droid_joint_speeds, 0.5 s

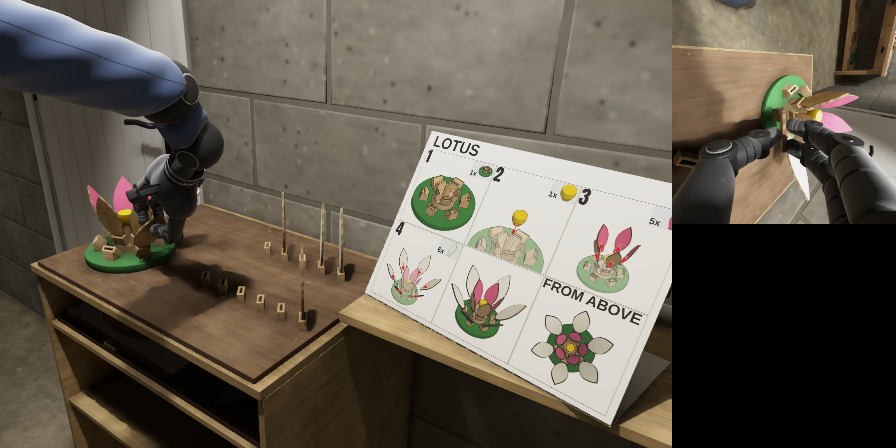R joints 72 134 -98 97 -40 49 39, 201 -893 128, 63 36 -69, 60 35 72, 4, tips 0 -15 176, 15 12 178, -15 12 178. Torso joints 661. Base. Camera -790 -1012 511, 90 -21 -38, -22 -98 1

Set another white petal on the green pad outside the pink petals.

[-0.06, 0.03, 0.04, -0.05, -0.02, 0.11, -0.05, 0.91, 0.000, -0.005, 0.001, 0.000, 0.004, 0.001, 0.000, 0.005, 0.001, 0.000, 0.000, 0.000, 0.000]
